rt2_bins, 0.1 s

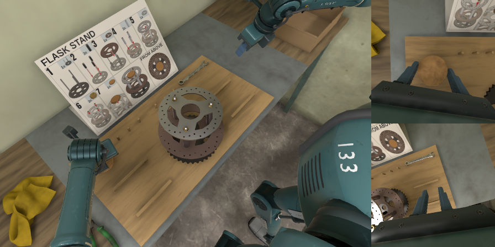R 459 -271 212, 37 -4 -93, -11 -99 0, 26. L 586 258 66, 38 -8 -92, -24 -97 -1, 72. Base. Camera 186 280 724, 38 -37 -85, -74 -67 -3

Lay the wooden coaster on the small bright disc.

0 128 128 128 128 128 128 195 124 119 143 128 129 119 111 128 128 128
